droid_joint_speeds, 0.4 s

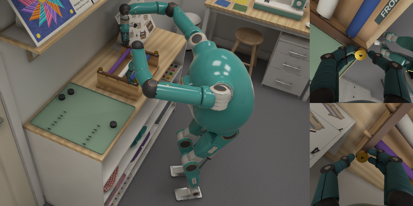R joints 82 93 -59 84 -81 91 87, 492 -497 143, 1 0 -100, -25 97 0, 31, tips 0 -25 145, 12 24 147, -12 24 147. L joints 112 21 -68 82 -87 96 -88, 437 -104 142, -1 0 -100, -99 -11 1, 31, tips 0 25 145, 12 -24 147, -12 -23 147. Torso joints 433. Base. Camera 578 1351 1403, -13 -70 -70, -99 10 8

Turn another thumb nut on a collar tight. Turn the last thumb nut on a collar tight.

[0.02, -0.01, 0.00, -0.03, 0.02, 0.03, -1.98, 0.75, 0.000, 0.000, 0.000, 0.000, 0.000, 0.000, 0.000, 0.000, 0.000, 0.02, 0.00, 0.00, 0.00, 0.00, 0.00, 1.97, 0.76, 0.000, 0.000, 0.000, 0.000, 0.000, 0.000, 0.000, 0.000, 0.000, -0.002, 0.000, 0.000, 0.000]
